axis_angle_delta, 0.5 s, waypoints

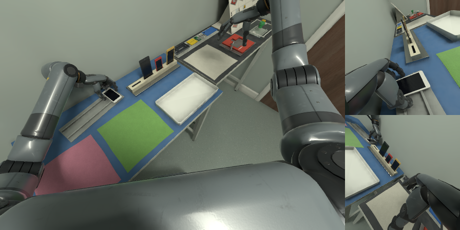R 689 -369 194, 1 1 -100, 55 83 2, 96, tips 17 -13 122, 29 106 123, 6 107 125, -18 107 121. L 593 259 22, -14 -16 -98, -80 60 2, 38, tips 16 -9 124, 27 -84 125, 6 -43 74, -13 -40 67. Base. Camera 117 -9 542, 50 -7 -86, -13 -99 0

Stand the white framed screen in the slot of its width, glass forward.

right position: 0.0 0.0 0.0; thumb: 0.0 0.0 0.0; ring: 0.0 0.0 0.0
left position: 0.1 0.0 -0.3; rotation: 0.09 -0.91 0.40 0.1; gripper: 3.4; thumb: 0.0 -0.4 0.0; index: 0.0 0.5 0.0; middle: 0.0 0.0 0.0; ring: 0.0 0.0 0.0
base: 0.0 0.0 0.0
